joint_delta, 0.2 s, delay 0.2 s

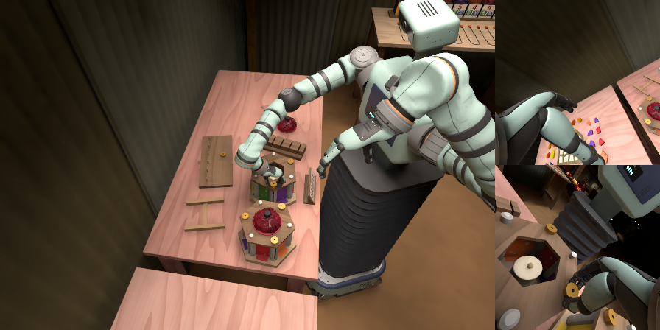R joints 73 14 -70 47 150 -122 -77, 439 -15 1023, 0 0 -100, -97 25 0, 22, tips 12 21 105, 20 55 106, 5 55 106. L joints 119 86 -68 86 141 -123 72, 421 345 1529, 0 0 -100, -100 0 0, 81, tips 13 10 103, 18 -89 104, 3 -90 105. Torso joints 409. Base. Camera 684 683 1987, -13 -64 -76, -97 24 -3

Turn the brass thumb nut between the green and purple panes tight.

R421666519763311911778483t502513497i499494499m500494498 L496502501499498503495500 B500500500
